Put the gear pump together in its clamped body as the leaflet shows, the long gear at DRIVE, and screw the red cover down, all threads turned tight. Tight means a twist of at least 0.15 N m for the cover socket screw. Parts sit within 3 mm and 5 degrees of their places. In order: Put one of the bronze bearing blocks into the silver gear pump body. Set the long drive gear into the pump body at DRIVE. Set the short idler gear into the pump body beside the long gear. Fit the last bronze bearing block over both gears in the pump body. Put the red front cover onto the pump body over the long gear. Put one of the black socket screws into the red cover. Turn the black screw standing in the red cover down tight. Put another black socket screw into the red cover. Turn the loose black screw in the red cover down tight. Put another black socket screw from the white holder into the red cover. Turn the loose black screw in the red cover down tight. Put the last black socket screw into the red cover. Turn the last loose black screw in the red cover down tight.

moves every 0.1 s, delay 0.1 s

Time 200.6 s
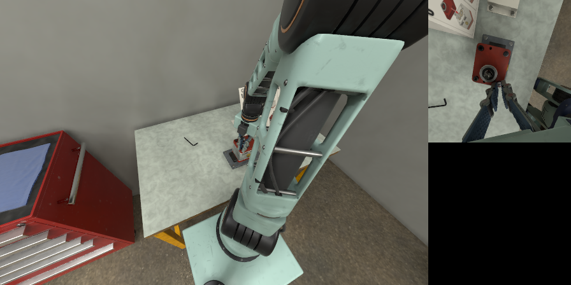C550 R532632353500600500573500431011e527502289

R503500499500445500500
R503500499500440500500e507500498
R503500500500441500500
R503500500500449500483
R500500500500490500500
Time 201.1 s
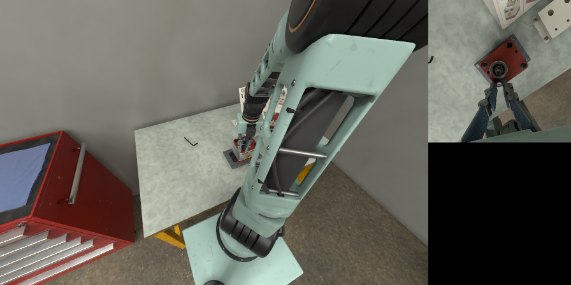C550 R533632352500600500599500514017e529502288

R498500500500535500500
R497500500500556500500
R497500501500558501500
R497500501500559501500
R498500502500552500510
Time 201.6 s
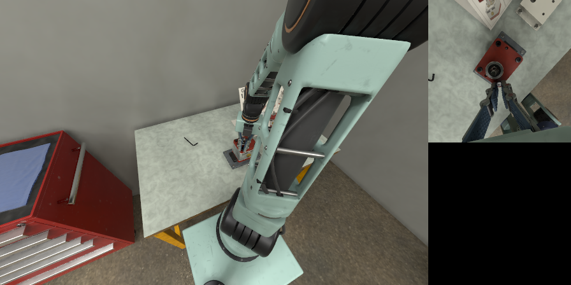C550 R533632352500600500594500466010e528502289

R500500501500510500506
R502500499500466500500
R502500498500445500500
R503500499500441500500
R503500500500441500500e507500499
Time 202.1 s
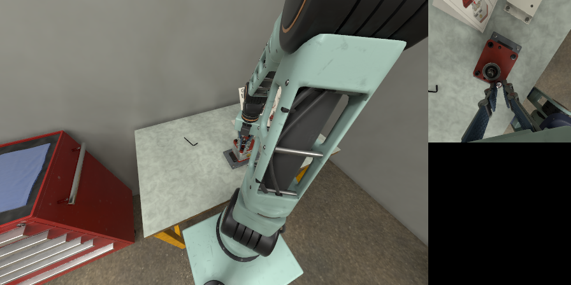C550 R533632352500600500595500469017e527502289

R503500500500450500483
R501500500500490500500
R498500500500534500500
R497500500500555500500
R497500501500558500500
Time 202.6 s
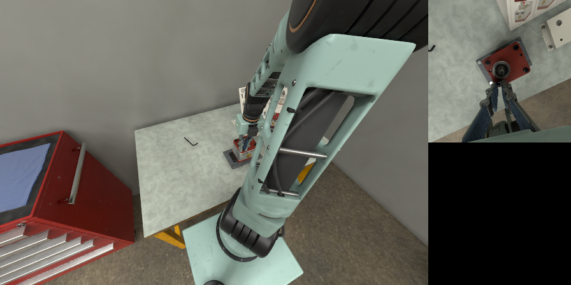C550 R533632352500600500600500508011e529502288

R497500501500559501500
R498500502500552501510
R500500500500510500506
R501500499500466500500
R502500498500445500500
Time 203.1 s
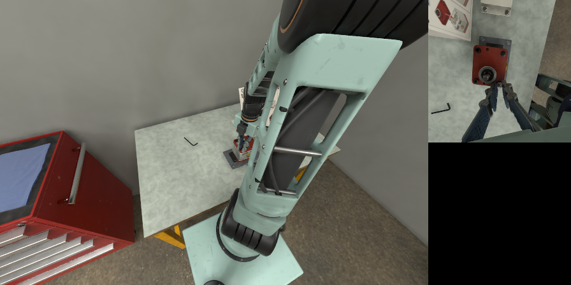C550 R532632353500600500576500435017e527502289

R503500499500440500500
R503500500500440500500e507500499
R503500501500449500483
R501500500500490500500
R498500500500534500500
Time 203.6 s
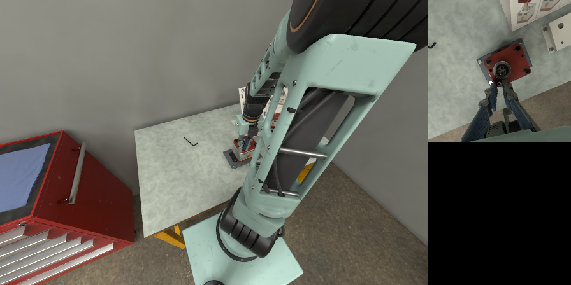C550 R533632352500600500595500531012e529502288

R497500500500555500500
R497500500500560500500
R497500501500558500500
R498500501500552500510
R500500500500509501506
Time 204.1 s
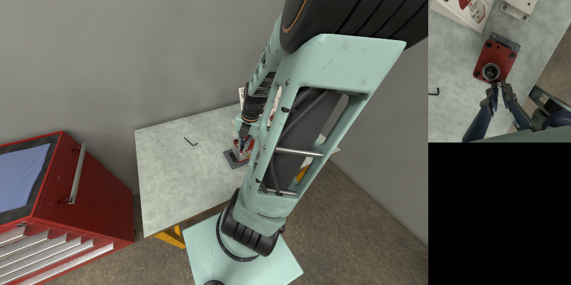C550 R532632353500600500584500445010e527502289

R501500499500466500500
R502500499500445500500
R503500499500441500500
R504500500500442500500e507501498
R503500500500449500483e507501499
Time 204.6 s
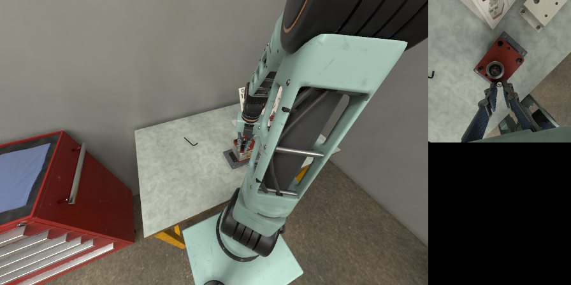C550 R533632352500600500600500491017e528502289

R500500500500490500500
R498500500500534500500
R497500500500554500500
R497500501500559500500
R497500502500559500500
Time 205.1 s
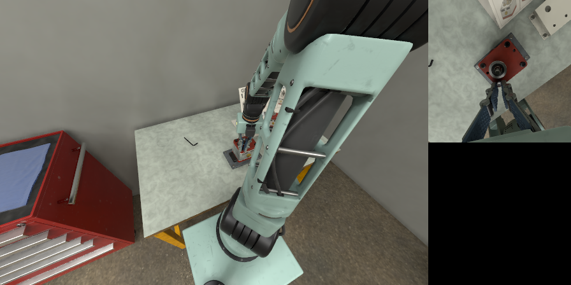C550 R533632352500600500599500486011e528502289

R498500502500555500500
R499500502500533500500
R500500501500512500500
hold
hold
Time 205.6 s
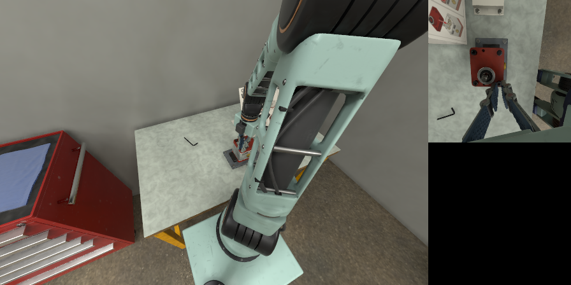C550 R532632353500600499564500423010e527502289

R501500500501481500510
R502500499501462500506
R502500498500454500500
R502500499500453500500
R502500499500453500500
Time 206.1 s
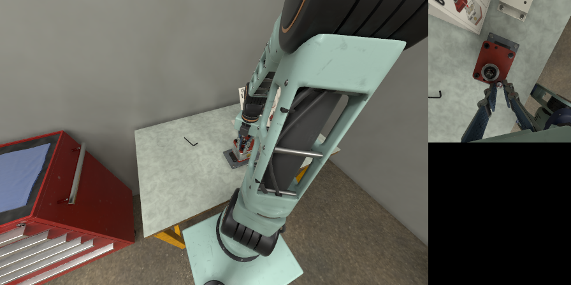C550 R533632352500600500591500458016e527502289

R502500499500456500500e506500500
R501500500499473499500
R501500500500490499483
hold
R500500500500500500500
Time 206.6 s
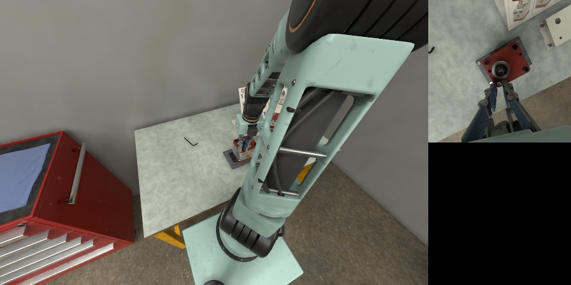C550 R533633352500600500599500516016e529502288

hold
hold
hold
hold
hold
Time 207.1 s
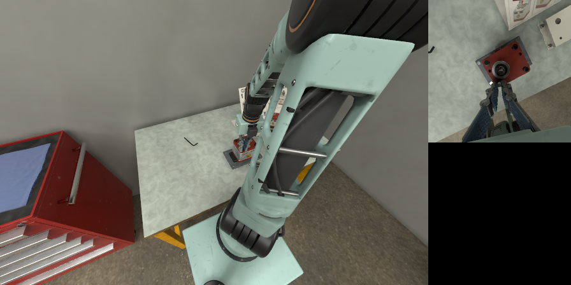C550 R533633352500600500599500516010e529502289

R499500500500520501500
R498500500500539501500
R498500501500546500500
R498500501500546500500
R498500501500546500500
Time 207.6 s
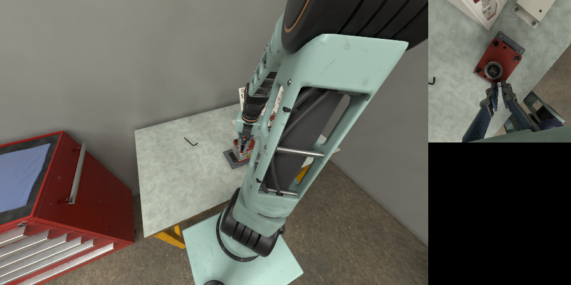C550 R533633352500600500593500463010e528502289

R498500502500544501500
R499500501500529501500
hold
hold
hold
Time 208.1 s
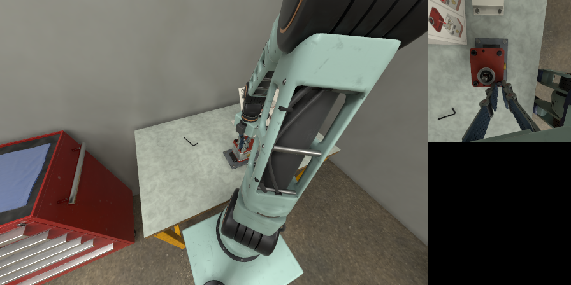C550 R532633353499600500564500423012e527502289

R499500500500500500510
R499500500500500500505
hold
hold
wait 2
R500493500
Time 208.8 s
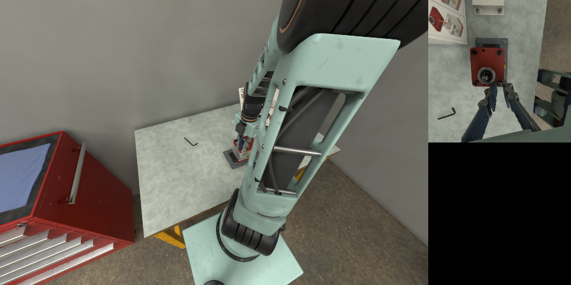C550 R532633353499600500564500423017e527502289

R500484500
R500470500
R500459500500500500540
R500454500500500500540
R500455501499500500540
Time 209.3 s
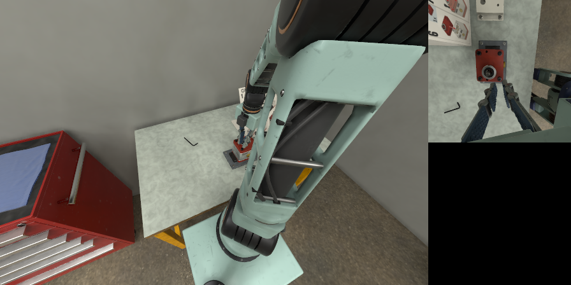C550 R532620353499600500564500423017e523500281

R500460501499500500540
R499469500499500500540
R499480500500500500540
R500488501500500500527
R501495500
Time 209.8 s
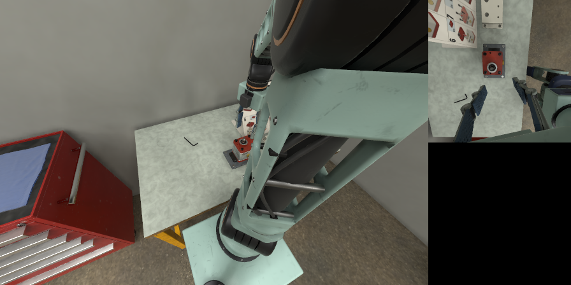C550 R532601353500600500564500423078e520499272

hold
hold
hold
hold
hold
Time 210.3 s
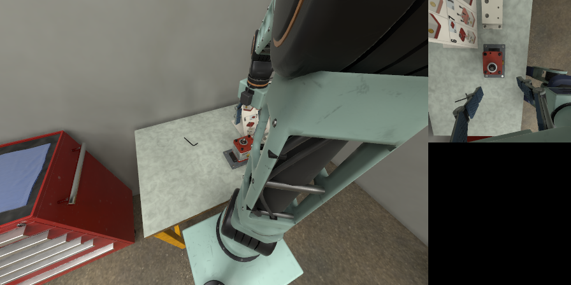C550 R532600353499600499564500423090e519499272

hold
hold
hold
hold
hold
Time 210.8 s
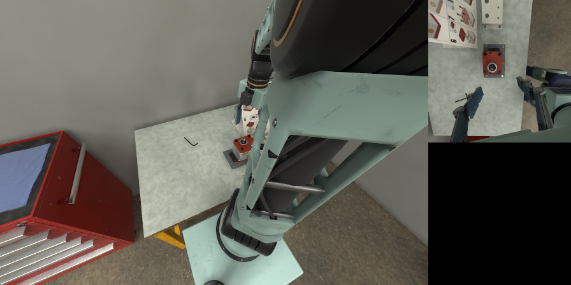C550 R532600353499600499564500423090e519499272

done
